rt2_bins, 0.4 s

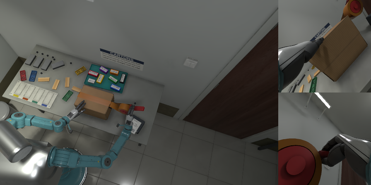R 506 -601 265, 99 -17 0, 0 1 100, 17, tips 5 27 123, 20 55 123, 5 64 126. L 435 -183 134, 41 -20 -89, -81 36 -46, 30, tips 56 -104 75, 27 -143 97, 4 -153 102. Base. Camera -32 -604 1758, 41 -2 -91, 13 -99 8

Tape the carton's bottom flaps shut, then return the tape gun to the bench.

0 130 128 127 128 128 128 249 129 128 128 128 128 128 127 128 127 128 128 128 128 128 128 216 128 128 128 128 128 128 128 128 128 128 128 128
